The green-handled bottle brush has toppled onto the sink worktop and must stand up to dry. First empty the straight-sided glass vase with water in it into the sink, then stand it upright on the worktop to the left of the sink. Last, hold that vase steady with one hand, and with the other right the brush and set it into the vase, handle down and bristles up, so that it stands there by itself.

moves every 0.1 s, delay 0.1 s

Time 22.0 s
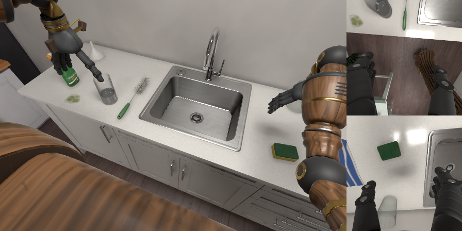C551 R616630358500600500407500538126t500425645i523574647m500574647r477574647e586599283 L423590368500600500593500463126t500576645i523426647m500426647r477426647e376516298

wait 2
L501500500500499499500
L503501500500498498500
L505503501501496497500
L508504502501494496500
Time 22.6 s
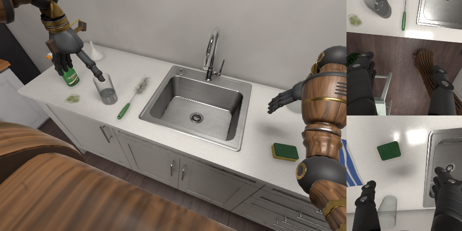C551 R616630358500600500407500537126t500425645i523574647m500574647r477574647e586599283 L423591368502600500594498465126t500576645i523426647m500426647r477426647e376516298

R500499499 L510504502501493494500
L512505502501492493500
L514506503501490491500
L515506504500488490500
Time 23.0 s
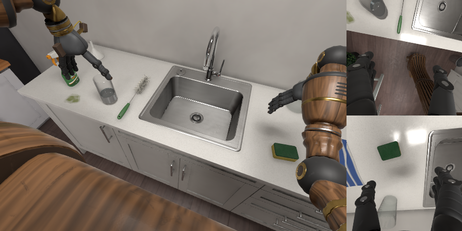C551 R616630358500600500407500537126t500425645i523574647m500574647r477574647e586599283 L428593369510600502596491474126t500576645i523426647m500426647r477426647e375518298

L517506505500487489500
L519506506500485488500
L521506506499483486500
L522505506498482485500
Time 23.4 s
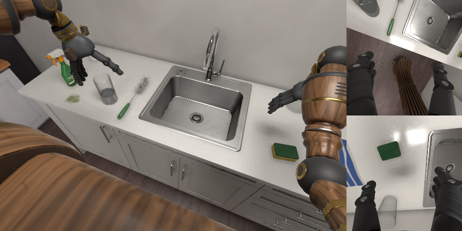C551 R616630358500600500407500537126t500425645i523574647m500574647r477574647e586599282 L437596372527596506596473497126t500576645i523426647m500426647r477426647e373522298

L523503507497481483500
L523502508496479482500
L523501510495478481500
L523499511493477480500
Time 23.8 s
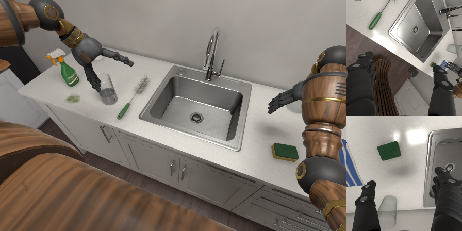C551 R616630358500600500407500537126t500425645i523574647m500574647r477574647e586599283 L447597375548587513583451527126t500576645i523426647m500426647r477426647e371530299

L522498511491476479500
L522496512490475478500
L520495514489474476500
L517493515487473475500
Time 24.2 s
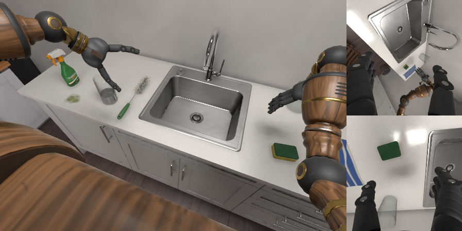C551 R616630358500600500407500537126t500425645i523574647m500574647r477574647e586599282 L456596380565573521553436556126t500576645i523426647m500426647r477426647e369537299

L514492516485473474500e498523499
L511492518483474473500e497518497
R500500500 L508492519482474471500
L504492520481474470500
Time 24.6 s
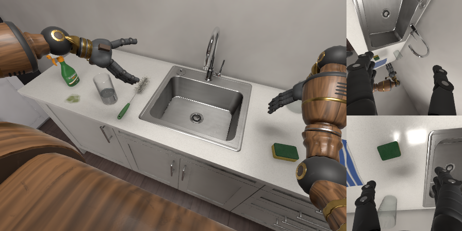C551 R616630358500600500407500537126t500425645i523574647m500574647r477574647e586599283 L463592387578551536500442582126t500576645i523426647m500426647r477426647e368548298

L500492520480474469500e498525495
L495494519479475468500e499526495
L491496519479476467500e500526494
L488498519478476467500e501526495
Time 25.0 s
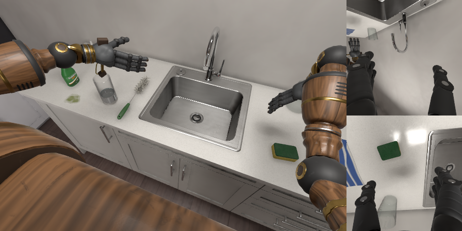C551 R616630358500600500407500537126t500425645i523574647m500574647r477574647e586599283 L462589398578526558443489581126t500576645i523426647m500426647r477426647e367559296

L485501519478476466500
L482503518479477464500
L478507516479478464500
L476510514479478464500
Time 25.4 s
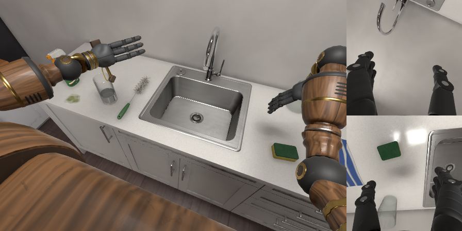C551 R616630358500600500407500537126t500425645i523574647m500574647r477574647e585599283 L456589405565512575428540556126t500576645i523426647m500426647r477426647e367570293

L474514511480478463500
L473518509481479463500
L472521506482479464500
L472524504483479465500
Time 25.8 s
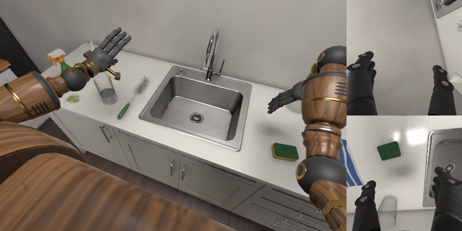C551 R616630358500600500407500537126t500425645i523574647m500574647r477574647e586599283 L444595411543507590453587515126t500576645i523426647m500426647r477426647e369580290

L473526501484479465500
L474528498485479465500
L476529495487479467500
L478529493488479468500
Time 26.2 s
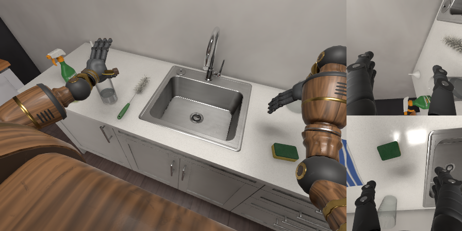C551 R616630358500600500407500537126t500425645i523574647m500574647r477574647e586599283 L430608412515516598512598483126t500576645i523426647m500426647r477426647e371588286

L480529492488480469500
L482528491489481471500
L485527490490481473500
L488525490491482474500
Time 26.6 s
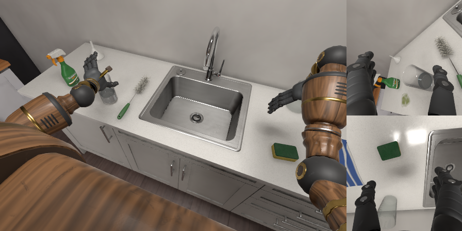C551 R616630358500600500407500537126t500425645i523574647m500574647r477574647e585599283 L421621408496530595560577478126t500576645i523426647m500426647r477426647e373595283

L491522490492483475500
L493520490493484477500
L494517490493485479500
L496516491494486480500
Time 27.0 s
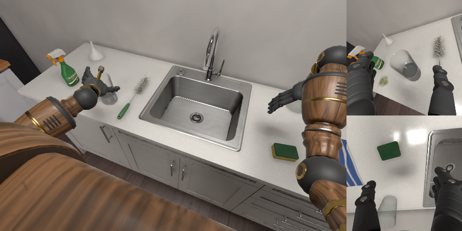C551 R616630358500600500407500537126t500425645i523574647m500574647r477574647e586599283 L417632404486544589588547490126t500576645i523426647m500426647r477426647e376600282

L498514492495487482500
L499512492495488484500
L500510493495489485500
L500509493496490487500
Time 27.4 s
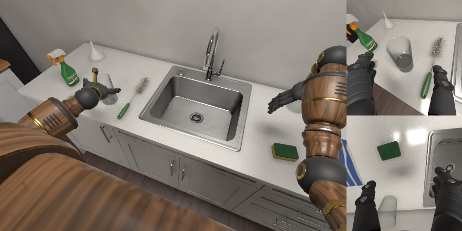C551 R616630358500600500407500537126t500425645i523574647m500574647r477574647e586599283 L416638400483555582597522505126t500576645i523426647m500426647r477426647e377602282

L500507494496491489500
L501506495497492490500
L501505496497494492500
L501504496498495494500
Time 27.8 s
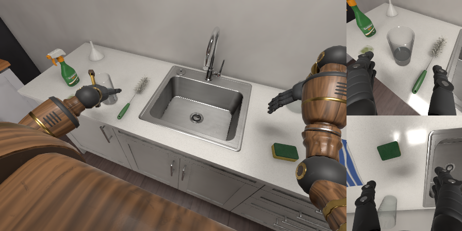C551 R616630358500600500407500537126t500425645i523574647m500574647r477574647e586599283 L417641398482562577598506518126t500576645i523426647m500426647r477426647e378603282

L501502497499496495500
L501502498499498497500
L500500499499499499500
hold
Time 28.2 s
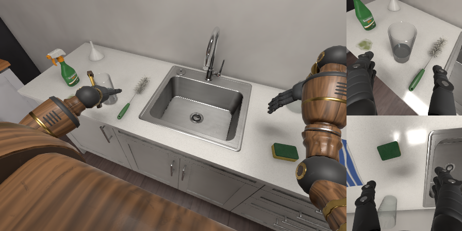C551 R616630358500600500407500537126t500425645i523574647m500574647r477574647e585599283 L417643397483564575597500522126t500576645i523426647m500426647r477426647e378603282

hold
L500500500
hold
L499502502t500493500i500507500m500507500r500507500
L496509508t500492502i500503501m500503501r500503501
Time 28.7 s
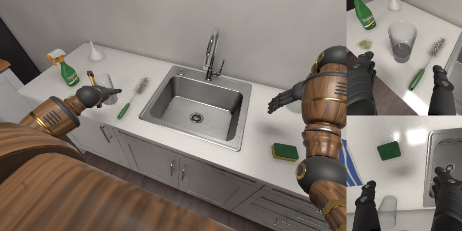C551 R616630358500600500407500537126t500425645i523574647m500574647r477574647e585599283 L417643397482564575597500523126t500575645i523426647m500426647r477426647e379603283

L493517516t500490503i500504501m500504501r500504501
L490524523t500498499i500504499m500504499r500504499
L489525527t500499498i500503499m500503499r500503499
L490520529i500503499m500503499r500503499
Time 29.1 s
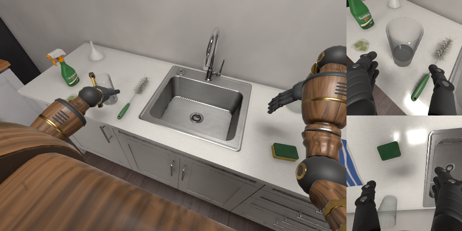C551 R616630358500600500407500537126t500425645i523574647m500574647r477574647e586599283 L414650403483564574597500523117t500567647i523432647m500432647r477432648e385610284

L492513528t500499499i500503500m500503500r500503500
L493507526t500498501i500502501m500502501r500502501
L494503524t500486503i500508502m500508502r500508502
L495502520t500499500i500501500m500501500r500501500
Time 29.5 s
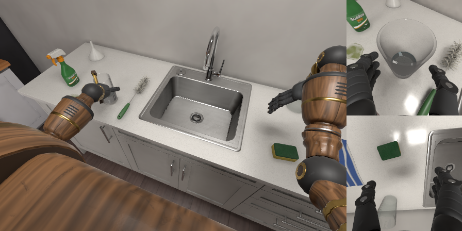C551 R616630358500600500407500537126t500425645i523574647m500574647r477574647e585599283 L410657417483565574597500523112t500566646i523436647m500436647r477436647e395616290

L496502515t500493501i500504500m500504500r500504500
Lt500504498i500497499m500497499r500497499
hold
hold
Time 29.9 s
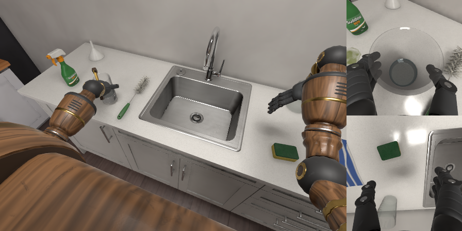C551 R616630358500600500407500537126t500425645i523574647m500574647r477574647e585599282 L409658422483565574597500522103t500561646i523440647m500440647r477440647e400617295

hold
L500499500
hold
L500499501
hold
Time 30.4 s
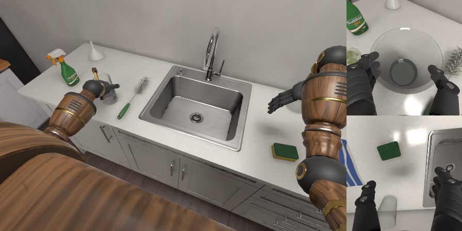C551 R616630358500600500407500537126t500425645i523574647m500574647r477574647e586599283 L409657422483564575597500523109t500564645i523437647m500437647r477437647e400617295

hold
hold
Lt500491500i500506500m500506500r500506500
Lt500486500i500511500m500511500r500511500
Li500511500m500511500r500511500
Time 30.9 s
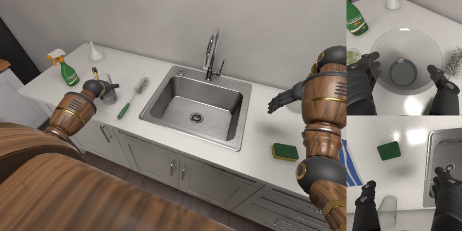C551 R616630358500600500407500537126t500425645i523574647m500574647r477574647e586599283 L409657422483564575597500523102t500560645i523440647m500440647r477440647e400617295

Li500511500m500511500r500511500
Li500511500m500511500r500511500
Lt500496500i500511500m500511500r500511500
Lt500494500i500511500m500499500r500499500
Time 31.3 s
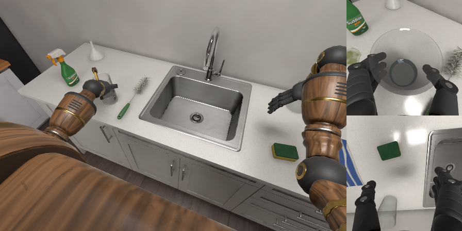C551 R616630358500600500407500537126t500425645i523574647m500574647r477574647e586599283 L409657422482564574597500523081t500551645i523455647m500453647r477453647e400617295

Lt500501500i500500499m500500499r500500499
Lt500491500i500503499m500506499r500506499
Lt500480499i500509499m500513499r500513499
Lt500474498i500513499m500514500r500514500
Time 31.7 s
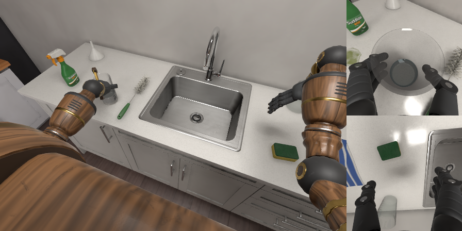C551 R616630358500600500407500537126t500425645i523574647m500574647r477574647e586599283 L409657422483564575597500523078t500550645i523458646m500454646r477454646e400617295

Lt500476498
Lt500472496i500517498m500518499r500518499
hold
hold
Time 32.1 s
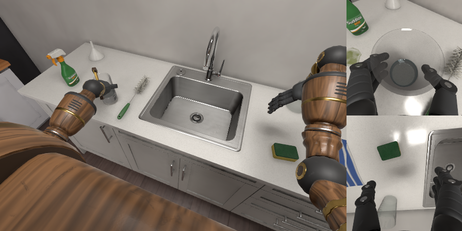C551 R616630358500600500407500537126t500425645i523574647m500574647r477574647e586599283 L409657422482564574597500523076t500549645i523459646m500455647r477455647e400617295

L502487499
L504474498
L507458499501501501500
L512450496501502502500
